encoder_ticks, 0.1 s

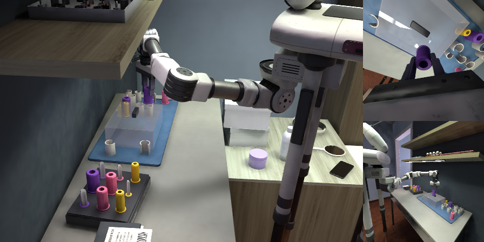R joints -55 102 80 100 77 97 66, 744 30 962, 1 0 -100, 92 -39 1, 36. Torso joints 572. Base. Camera -20 1201 1555, 41 -79 -46, -88 -47 3
1427,3204,2961,3180,2927,3150,2801,36,572,0,0,2048

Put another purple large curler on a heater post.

1334,3195,2951,3191,2933,3162,2883,26,572,0,0,2048
